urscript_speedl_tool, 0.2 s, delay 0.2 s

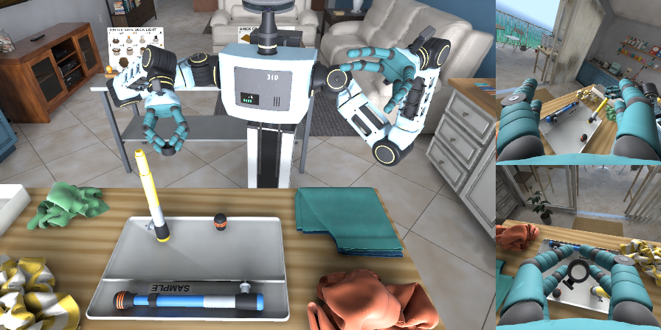R -194 382 572, 14 62 -77, -98 0 -18, 7, tips 19 -14 128, 19 9 127, -19 22 130, -19 -22 131. L 251 234 581, -80 7 -59, -57 -39 72, 112, tips 19 66 131, 19 -66 131, -19 -66 131, -19 66 131. Base. Camera 765, -1 61 79, 100 1 0

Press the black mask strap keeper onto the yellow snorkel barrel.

speedl(in_tool([-0.044, 0.129, -0.026, -0.08, 0.01, 0.07]), a=5) # right
rq_move(240) # right
set_thumb([0.000, 0.000, 0.000]) # right
set_index([0.000, 0.000, 0.000]) # right
set_middle([0.000, 0.000, 0.000]) # right
set_ring([0.000, 0.000, 0.000]) # right
speedl(in_tool([0.000, 0.004, 0.002, 0.00, 0.00, 0.00]), a=5) # left
rq_move(0) # left
set_thumb([0.000, 0.000, 0.000]) # left
set_index([0.000, 0.000, 0.000]) # left
set_middle([0.000, 0.000, 0.000]) # left
set_ring([0.000, 0.000, 0.000]) # left
set_base([0.000, 0.000, 0.00])
